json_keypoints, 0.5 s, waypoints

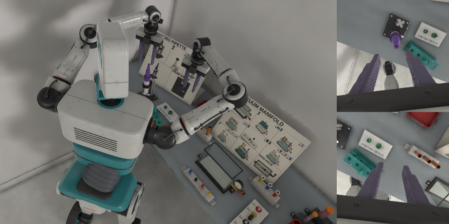R 444 -268 266, 0 0 -100, -27 -96 0, 42. L 517 -10 297, -2 1 -100, -10 -99 0, 56. Base. Camera -577 -281 1154, 67 6 -74, 26 -95 16
{"right": {"points": [444.3, -268.5, 385.7, 452.5, -237.9, 265.8, 436.0, -297.9, 265.5]}, "left": {"points": [519.3, -10.3, 417.1, 513.5, -47.4, 297.0, 521.4, 28.1, 297.3]}, "base": [0.0, 0.0, 0.000]}

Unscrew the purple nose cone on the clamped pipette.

{"right": {"points": [443.7, -268.2, 386.3, 452.2, -237.8, 266.4, 435.4, -297.8, 266.2]}, "left": {"points": [532.4, -23.7, 415.1, 529.3, -61.0, 295.0, 535.1, 14.7, 295.3]}, "base": [-0.3, 0.0, 0.000]}
